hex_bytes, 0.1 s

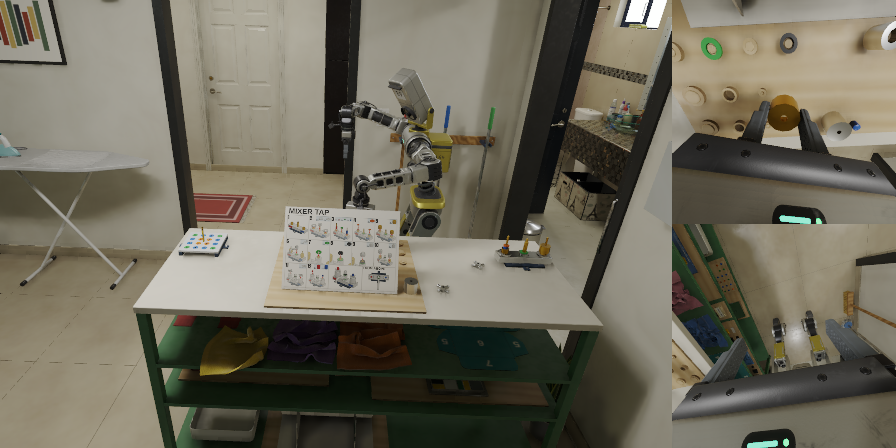R 73 665 2199, 0 100 0, 6 0 100, 110. L 120 820 1603, 0 100 0, -95 0 31, 40. Base. Camera 927, 1 44 90, 100 -3 0

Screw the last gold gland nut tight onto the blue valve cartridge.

8008008008008008000007F97B57BB8027E5610BA4800800800
